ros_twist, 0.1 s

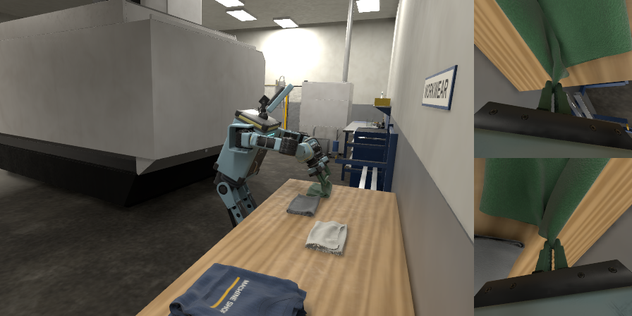R 547 -60 902, 55 0 -84, 59 71 38, 6. L 546 207 903, 56 1 -83, -58 71 -39, 7. Base. Camera 779 -2025 1449, -39 90 -20, 92 40 2

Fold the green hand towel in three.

right_twist: {linear: {x: -0.037, y: -0.002, z: -0.028}, angular: {x: -0.03, y: -0.46, z: 0.01}}
right_gripper: {position: 0.007}
left_twist: {linear: {x: -0.039, y: -0.007, z: -0.028}, angular: {x: -0.01, y: -0.50, z: -0.03}}
left_gripper: {position: 0.007}
cmd_vel: {linear: {x: 0.000, y: 0.000}, angular: {z: 0.00}}
